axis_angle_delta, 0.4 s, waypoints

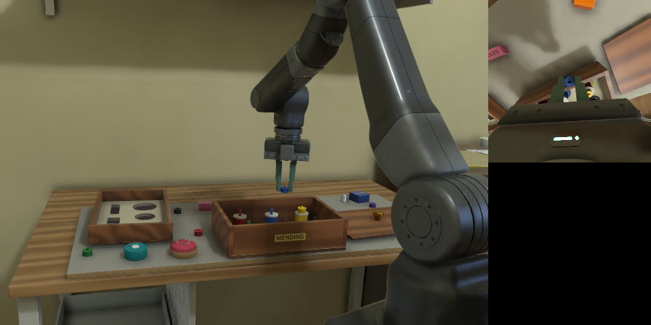R 589 -111 108, 0 0 -100, -61 -80 0, 20. Base. Camera -307 580 421, 82 -52 -22, -53 -85 4

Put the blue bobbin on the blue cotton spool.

position: -4.5 6.6 -0.1; rotation: 0.81 0.58 0.02 0.3; gripper: 1.0
base: 0.0 0.0 0.0
